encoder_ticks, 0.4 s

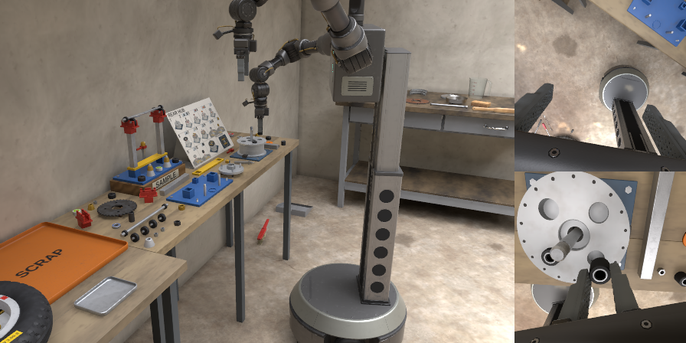R joints 76 54 -106 94 -63 -10 130, 469 -417 133, 0 0 -100, -2 -100 0, 24. L joints -27 139 39 112 -71 39 147, 450 374 541, 0 0 -100, 0 -100 0, 110. Torso joints 908. Base. Camera 241 1953 785, 10 -93 -35, -99 -10 0
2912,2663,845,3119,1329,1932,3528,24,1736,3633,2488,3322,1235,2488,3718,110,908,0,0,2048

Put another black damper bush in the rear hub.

2881,2640,846,3085,1356,1927,3516,0,1736,3632,2487,3321,1235,2488,3716,110,908,0,0,2048
